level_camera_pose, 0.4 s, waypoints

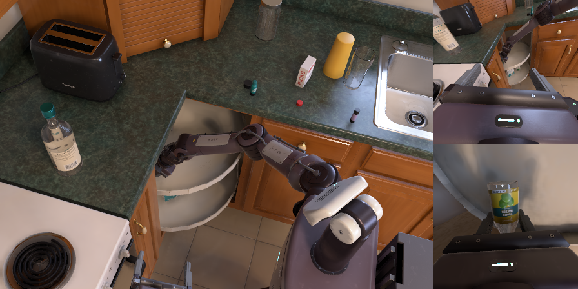R -182 1447 928, -53 83 16, 76 55 -34, 53. L -65 1032 395, 1 31 95, 95 29 -10, 110. Camera 1494, 5 80 59, 100 -6 0
R455862482447583516576555466053 L484758349501531595595529490110

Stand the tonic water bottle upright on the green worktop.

R481836489437575519559563449043 L484758349500531595595529490110
